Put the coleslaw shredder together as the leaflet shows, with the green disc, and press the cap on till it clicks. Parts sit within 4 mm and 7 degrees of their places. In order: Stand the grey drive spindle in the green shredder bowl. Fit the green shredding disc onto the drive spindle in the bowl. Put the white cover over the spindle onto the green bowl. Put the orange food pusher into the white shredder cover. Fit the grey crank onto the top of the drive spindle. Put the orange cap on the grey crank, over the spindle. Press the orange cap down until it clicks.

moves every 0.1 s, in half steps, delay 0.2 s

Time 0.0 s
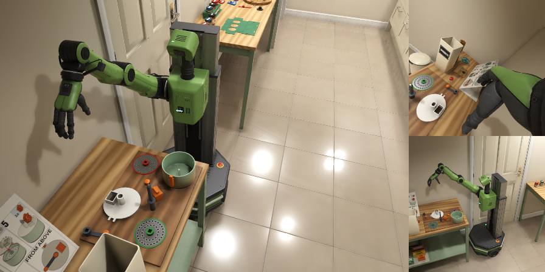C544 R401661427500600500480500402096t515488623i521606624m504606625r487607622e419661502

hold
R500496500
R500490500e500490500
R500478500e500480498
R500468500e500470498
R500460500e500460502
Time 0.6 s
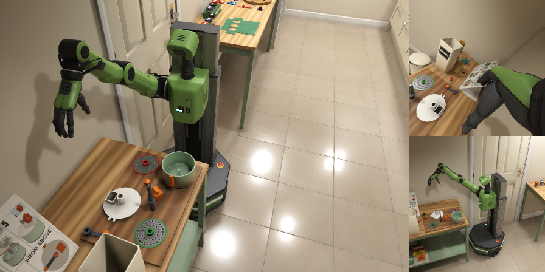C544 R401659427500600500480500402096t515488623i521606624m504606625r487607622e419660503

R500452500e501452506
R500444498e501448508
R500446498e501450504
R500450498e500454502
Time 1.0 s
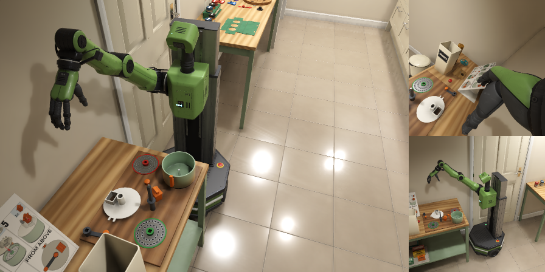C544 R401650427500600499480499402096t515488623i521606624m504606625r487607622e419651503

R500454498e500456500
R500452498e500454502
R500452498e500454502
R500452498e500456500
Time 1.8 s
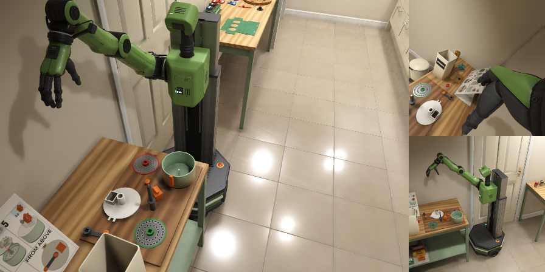C544 R401629427500600499480499402096t515488623i521606624m504606625r487607622e419631503

R500452498e500456500
R500454498e500456500
R500452498e500454500
R500452498e500456500
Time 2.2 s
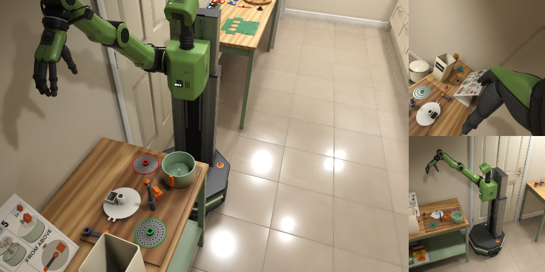C544 R401619427500600499480499402096t515488623i521606624m504606625r487607622e419621503

R500452498e500454500
R500456498e500456500
R500462498e499462496
R500472498e499474492
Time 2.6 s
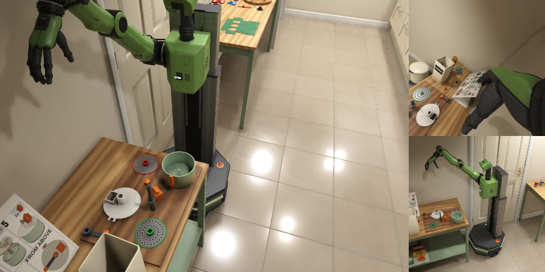C544 R401609427500600499480499402096t515488623i521606624m504606625r487607622e419611503

R502484498e499486496
hold
hold
R500498502
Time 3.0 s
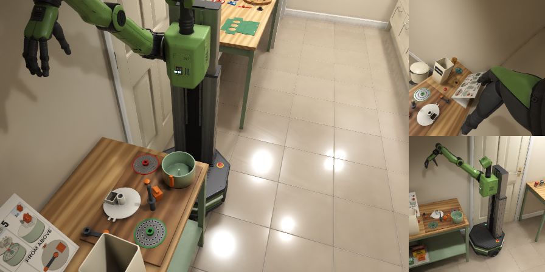C544 R401604427500600500480500402096t515488623i521606624m504606625r487607622e419605502

R500498502
Ri501500500r500487501
Ri502500500m501500500r500460494
Rm502500500r502439468
Rm502500500r503449451
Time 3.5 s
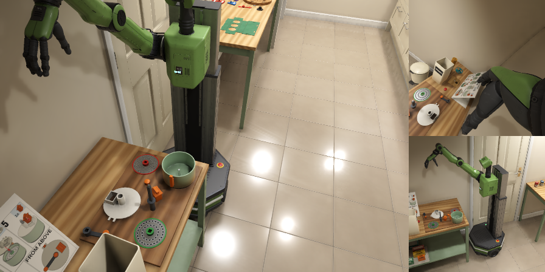C544 R401604427500600500480500402096t515488623i521606624m504606625r487604622e419604502

Ri501500500r503475452
hold
Rr500500491
Rr500500498
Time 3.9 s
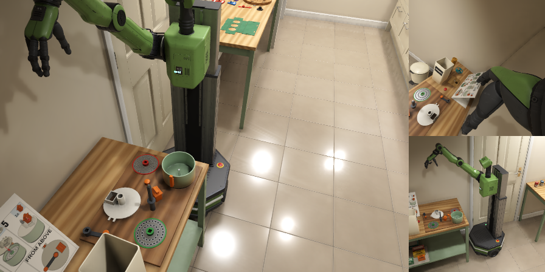C544 R401604427500600500480500402096t515488623i523606624m506606625r490540576e419604502

B500500503
B500500510
B500500520
B500500530
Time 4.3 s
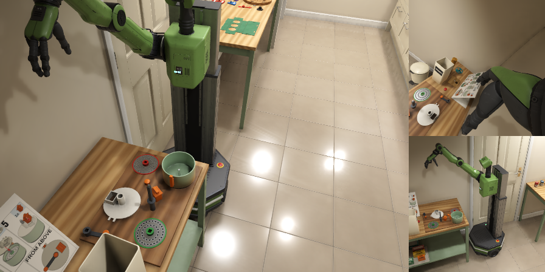C544 R401604427500600500480500402096t515488623i524605624m506606625r490540567e419604502

R504500497 B500500539
R504500499 B500500547
R504500499 B500500554
Re501492506 B500500561
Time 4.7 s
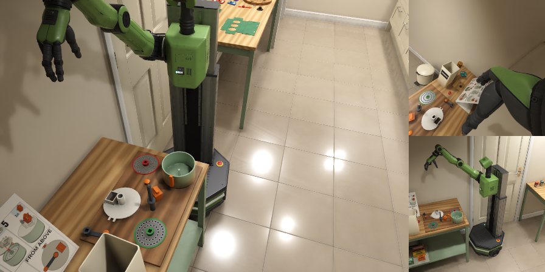C544 R413604420500600500488500401096t515488623i524605624m506606625r490540567e425604498

B500500567
R502498502 B500500572
B500500576
R502500500 B500500580
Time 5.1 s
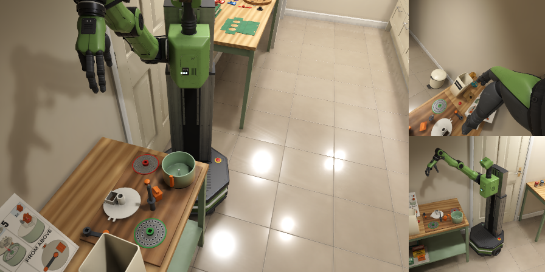C544 R442604410500600500506500400096t515488623i524605624m506606625r490540567e439603489

R502500500 B500500582
Re499494506 B500500582
B500500581
B500500580
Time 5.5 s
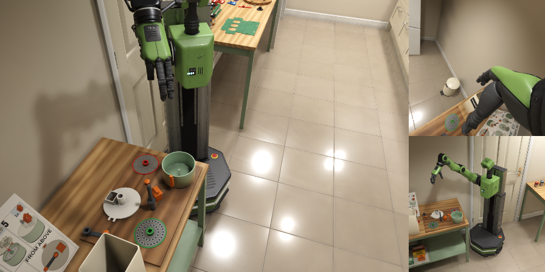C544 R481604405500600500530500404096t515488623i524605624m506606625r490540567e460604480

B500500578
B500500575
B500500570
B500500564
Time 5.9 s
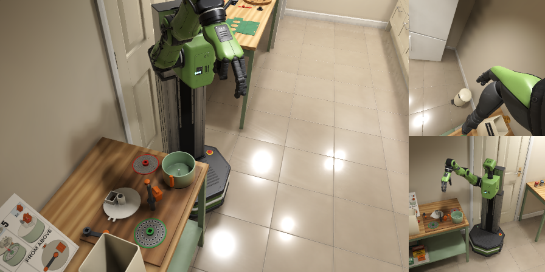C544 R521604410500600500552500414096t515488623i524605624m506606625r490540567e482603478

B500500558
B500500550
B500500542
R498500498 B500500534
